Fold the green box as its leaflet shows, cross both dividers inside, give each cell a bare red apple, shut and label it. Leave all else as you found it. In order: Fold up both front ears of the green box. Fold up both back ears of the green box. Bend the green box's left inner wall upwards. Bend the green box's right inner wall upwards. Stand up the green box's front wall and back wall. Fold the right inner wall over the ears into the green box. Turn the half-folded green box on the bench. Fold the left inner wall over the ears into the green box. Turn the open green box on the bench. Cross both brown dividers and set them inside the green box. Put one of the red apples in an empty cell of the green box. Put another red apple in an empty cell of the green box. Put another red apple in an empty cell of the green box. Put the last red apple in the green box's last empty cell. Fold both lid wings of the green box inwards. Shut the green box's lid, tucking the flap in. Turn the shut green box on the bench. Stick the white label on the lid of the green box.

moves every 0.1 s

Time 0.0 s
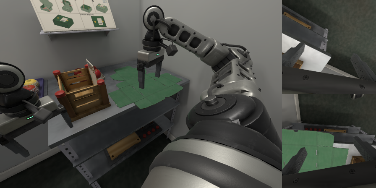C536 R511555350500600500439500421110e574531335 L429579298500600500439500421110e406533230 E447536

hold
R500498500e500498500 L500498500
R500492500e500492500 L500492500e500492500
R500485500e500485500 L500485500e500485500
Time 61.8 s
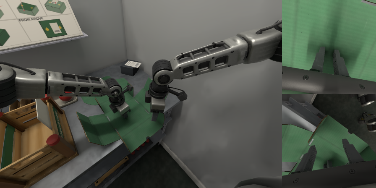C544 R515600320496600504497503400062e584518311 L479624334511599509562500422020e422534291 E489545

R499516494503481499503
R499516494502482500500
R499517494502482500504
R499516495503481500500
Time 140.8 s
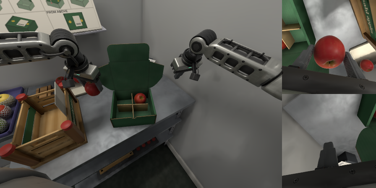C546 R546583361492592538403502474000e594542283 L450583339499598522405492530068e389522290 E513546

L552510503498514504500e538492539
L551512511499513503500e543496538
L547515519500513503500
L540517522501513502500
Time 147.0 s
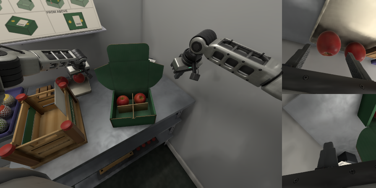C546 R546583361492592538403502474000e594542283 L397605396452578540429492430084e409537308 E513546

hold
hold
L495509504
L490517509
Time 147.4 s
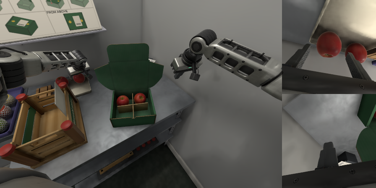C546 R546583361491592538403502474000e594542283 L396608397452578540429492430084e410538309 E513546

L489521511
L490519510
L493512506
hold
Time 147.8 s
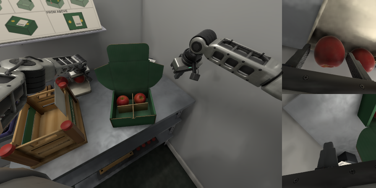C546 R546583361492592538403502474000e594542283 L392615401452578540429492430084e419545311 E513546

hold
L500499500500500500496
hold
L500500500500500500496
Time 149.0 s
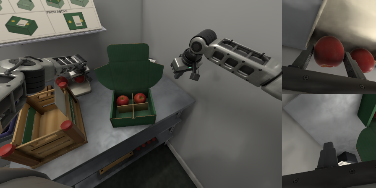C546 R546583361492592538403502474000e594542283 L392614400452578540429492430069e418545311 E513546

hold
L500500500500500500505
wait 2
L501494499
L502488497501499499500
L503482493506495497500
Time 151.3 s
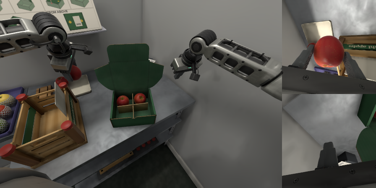C546 R546583361492592538403502474000e594542283 L425571351472590532506535407069e386524285 E513546

L551504472492486489500
L552507474492486490500
L553509476492485490500
L554510479493484491500
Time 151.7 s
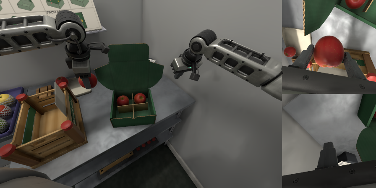C546 R546583361492592538403502474000e594542283 L447573340481597517531522408069e394522295 E513546

L553511481493484492500
L553511483494484493500e533498526
L553511484494483494500
L554512486495482495500
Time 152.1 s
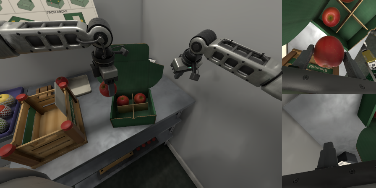C546 R546583361492592538403502474000e594542283 L469578332488599504554510417069e407522306 E513546

L554513488495482495500
L553514489496483496500
L551516490497482497500
L548523492498482498500
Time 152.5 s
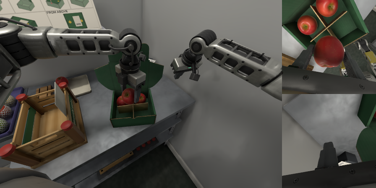C546 R546583361492592538403502474000e594542283 L492584327494600495575502433069e425525315 E513546

L541526495498483499500
L524518498499489500500
L508506499
L500500500
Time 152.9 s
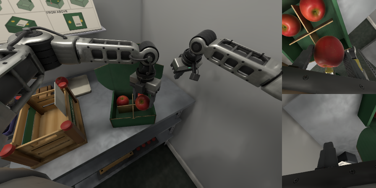C546 R546583361492592538403502474000e594542283 L504592325495600493585500447069e435530318 E513546

hold
L500501500
L500510501500501500500
L500520502500503500500
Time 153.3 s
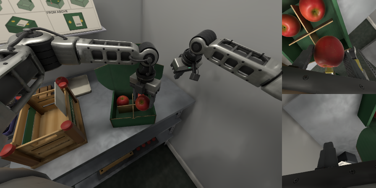C546 R546583361491592538403502474000e594542283 L504594326495600493584500446069e435531318 E513546

L500525502500503500500
L500526501
L500526501
L500524500e504508500
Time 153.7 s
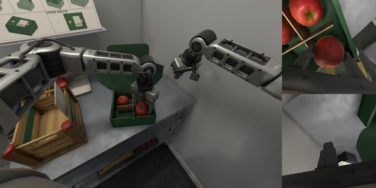C546 R546583361492592538403502474000e594542283 L504605326495600493583500444069e436536318 E513546

L499518501
L498512502
L498511503
L498510504
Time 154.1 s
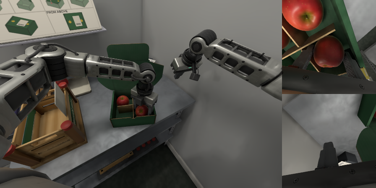C546 R546583361492592538403502474000e594542283 L503612327495600493583500444069e437539317 E513546

L499509503
L500507502
hold
hold
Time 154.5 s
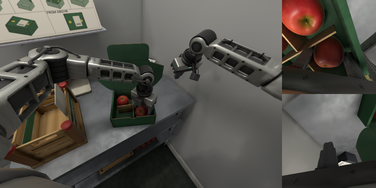C546 R546583361492592538403502474000e594542283 L503614328495600493583500444069e437540317 E513546

hold
L500502500500500500510
L499502500500500500505
hold
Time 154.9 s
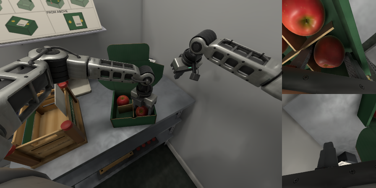C546 R546583361492592538403502474000e594542283 L503615328495600493583500444074e437540317 E513546

hold
L500495499
L501487498
L501474499
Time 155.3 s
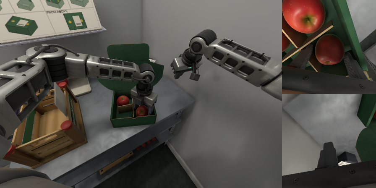C546 R546583361492592538403502474000e594542283 L503611328495600493583500444074e437539317 E513546

L500462499
L493457500503498499500
L481459502509494497500
L469464506513492494500
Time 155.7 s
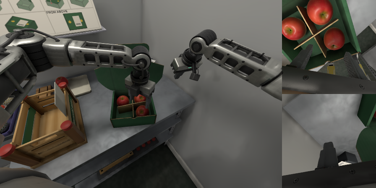C546 R546583361491592538403502474000e594542283 L499595328497600499585502447074e430530317 E513546

L462468510514492492500
L457472513513492491500
L455474514513493491500
L454475514513493491503
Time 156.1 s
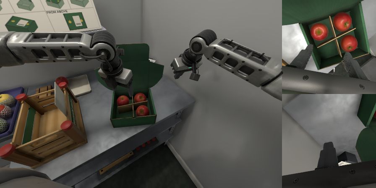C546 R546583361491592538403502474000e594542283 L479581334511597522591499459075e406526306 E513546

L454474515513492491500
L453474515513492491500
L453475514513492491500
L453476513513491491500
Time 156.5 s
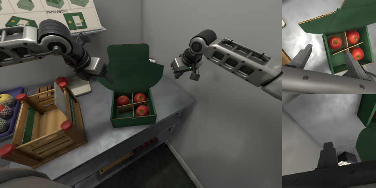C546 R546583361491592538403502474000e594542283 L462571339519590540595494468077e386526286 E513546

L453477512513490491500
L454481511513490490503
L454485510512490490500
L454490510512489491500
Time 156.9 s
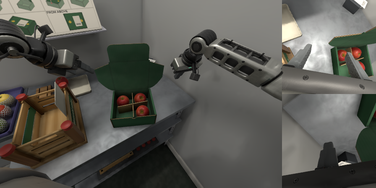C546 R546583361491592538403502474000e594542283 L439562344524575561597484482080e375529263 E513546

Re500499500 L453494509512489491500e492509452
L452500509511489490503
L451506511511488490500
L450514513510488492500
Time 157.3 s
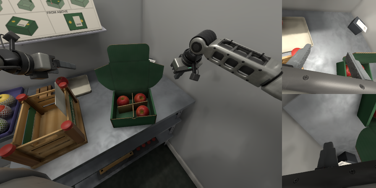C546 R546583361491592538403502474000e594542283 L418563349522560577596472495083e373533244 E513546

L451520516508489493500
L454525518506490495503e501503496
L457529521504491497500e500503507
L459531524501493499500e500502518
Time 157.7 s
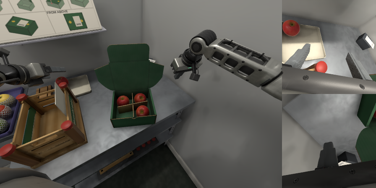C546 R546583361492592538403502474000e594542283 L399575357515553584594466506086e373533241 E513546

L461533526499494501500e500498525
L463533528497494503500
L465535529495495504500
L467535530492496506500
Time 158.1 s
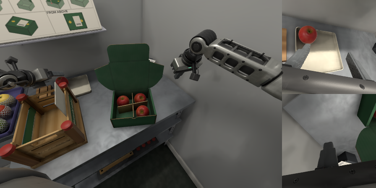C546 R546583361492592538403502474000e594542283 L383589369506558581594470514086e374532255 E513546

L468535531489497509500
L472531529487498511500
L478526525485500511500
L485520519484501511500
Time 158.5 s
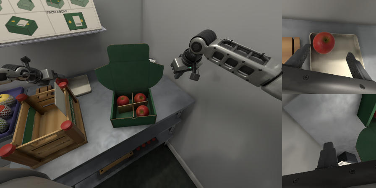C546 R546583361492592538403502474000e594542283 L372601379496571571597486520086e379532275 E513546

L491516513484502510500
L496510507488502508500
L499505502494501504500
L500501500
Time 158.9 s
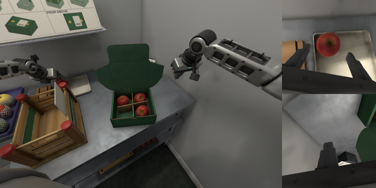C546 R546583361492592538403502474000e594542283 L370606383489581558598500519086e385533285 E513546

hold
hold
L499509507
L498518513
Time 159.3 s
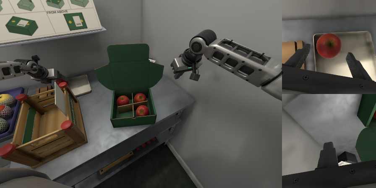C546 R546583361492592538403502474000e594542283 L369608385489581558598500519086e386534287 E513546

L498522516
L497520515
L498512509
hold
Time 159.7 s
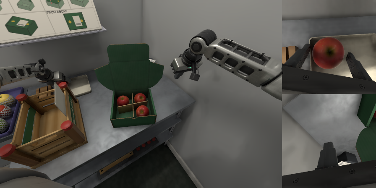C546 R546583361492592538403502474000e594542283 L369615390489581558598500519086e393541294 E513546

hold
L500500500500500500496
L500500500
L500500500500500500496
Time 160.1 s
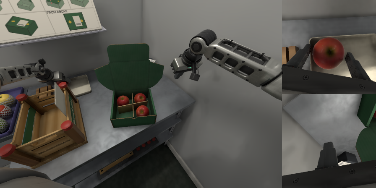C546 R546583361492592538403502474000e594542283 L369615390489581558598500519078e394541294 E513546

hold
L500500500500500500496
hold
L500500500500500500496
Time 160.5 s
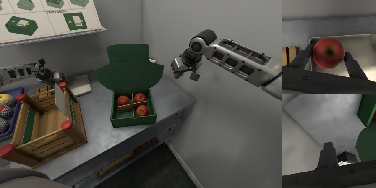C546 R546583361492592538403502474000e594542283 L369615390489581558598500519070e393541294 E513546

hold
L500500500500500500496
hold
L500500500500500500496
hold
L501500500500500500496
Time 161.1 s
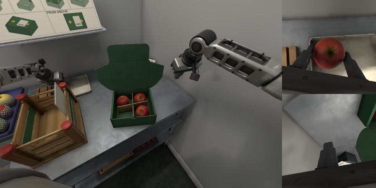C546 R546583361492592538403502474000e594542283 L369615390489581558598500519068e393541294 E513546

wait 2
L500500500
hold
L500499500
L501494498
L501489497500501501500
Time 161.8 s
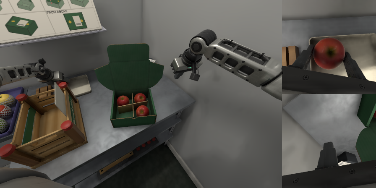C546 R546583361492592538403502474000e594542283 L369614389489581558598500519068e393540294 E513546

L501489497500507504500
L503492498501513508500
L504494498502515510500
L505493497502516511500
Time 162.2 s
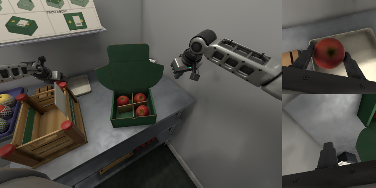C546 R546583361492592538403502474000e594542283 L370610388490579560599510504068e390538290 E513546

L505492497501516511500
L506492497501516511500
L509491497501516511500e494490494
L510489496501515511500e493490492
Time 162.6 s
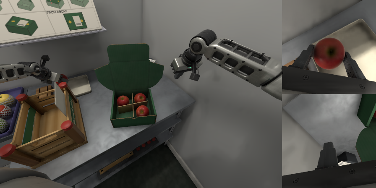C546 R546583361492592538403502474000e594542283 L373607387492577564594526480068e386535287 E513546

L511488495500515511500
L512488494500516511500
L514485494500516510500
L516484493500515511500
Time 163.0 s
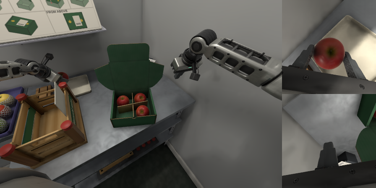C546 R546583361492592538403502474000e594542283 L378601385495575566582541460068e383532282 E513546

L517482493500515511500
L519481492499516511500
L521479491499516510500
L523477490499516510500
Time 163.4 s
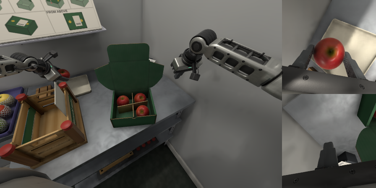C546 R546583361492592538403502474000e594542283 L386593381497575566563553442068e380530276 E513546

L526475488499516510500
L528473486498516510500
L530471485497516509500
L533470483496517509500
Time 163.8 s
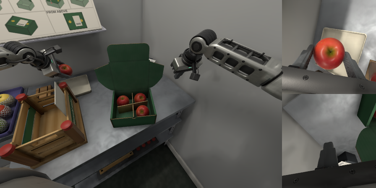C546 R546583361492592538403502474000e594542283 L398582375502577564539558429068e378529271 E513546

L536469480495517508500
L537468477494516507500
L539470474492516506500
L540473471491516505500
